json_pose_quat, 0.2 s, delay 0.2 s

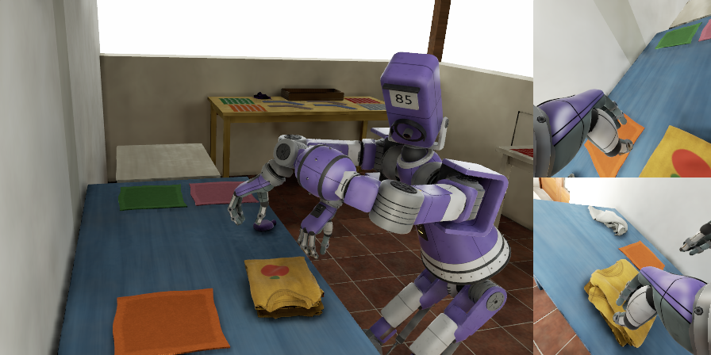R 393 47 932, -12 -3 -99, 94 32 -13, 13, tips 15 33 124, 21 61 125, 4 61 126, -13 61 121. L 592 30 1042, 0 0 -100, -87 50 0, 30, tips 15 -24 124, 21 -69 125, 4 -69 125, -13 -70 122. Base. Camera 883 1159 1560, -27 -91 -32, -96 27 5
{"right": {"position": [0.393, 0.047, 0.932], "rotation": [0.039, -0.583, -0.810, 0.049], "gripper": 0.013, "thumb": [0.015, 0.033, 0.124], "index": [0.021, 0.061, 0.125], "middle": [0.004, 0.061, 0.126], "ring": [-0.013, 0.061, 0.121]}, "left": {"position": [0.592, 0.030, 1.042], "rotation": [0.002, 0.502, -0.865, 0.001], "gripper": 0.030, "thumb": [0.015, -0.024, 0.124], "index": [0.021, -0.069, 0.125], "middle": [0.004, -0.069, 0.125], "ring": [-0.013, -0.070, 0.122]}, "base": [0.000, 0.000, 0.000]}

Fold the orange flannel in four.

{"right": {"position": [0.428, -0.004, 0.978], "rotation": [0.025, -0.541, -0.840, 0.035], "thumb": [0.015, 0.032, 0.124], "middle": [0.004, 0.061, 0.125]}, "left": {"thumb": [0.015, -0.025, 0.125]}}
